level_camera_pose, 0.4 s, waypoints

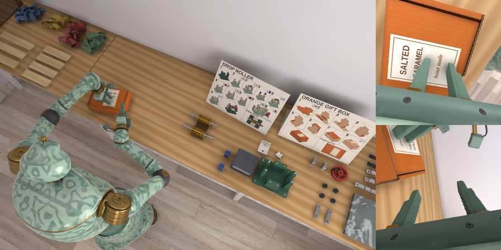R -385 1363 691, -7 20 98, 4 -98 20, 63. L -497 1433 788, 21 98 -4, -19 0 -98, 29. Base. Camera 1527, -2 92 40, 100 2 0
R404841423493520598504402520063 L376858447521598496481500402029 B500500500

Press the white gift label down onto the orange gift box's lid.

R420836423493519598504402519070 L376860447521598496481500402029
